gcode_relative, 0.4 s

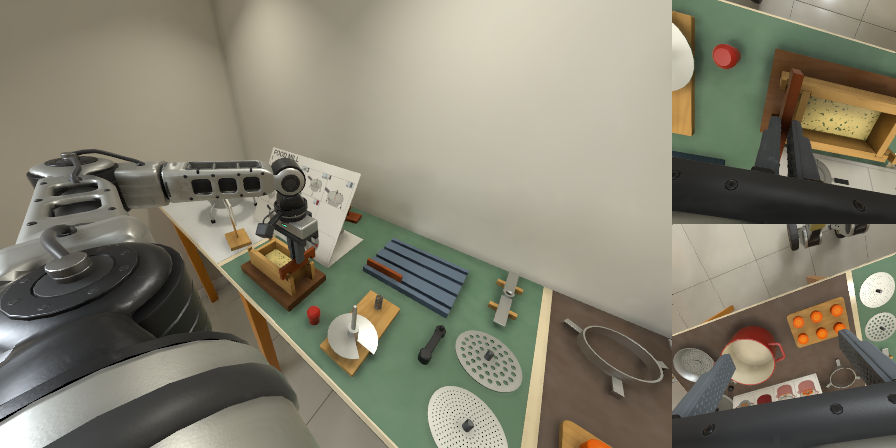R 282 -321 432, 0 0 -100, 0 100 0, 110. L 306 439 128, 0 1 -100, -14 99 1, 9. Base. Head 48 34. Camera 99 66 504, 55 62 -56, 74 -67 0

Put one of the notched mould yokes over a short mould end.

T2 G91 G1 X0.0 Y0.6 Z-14.9 A0.0 B0.0 C0.0 S0.0
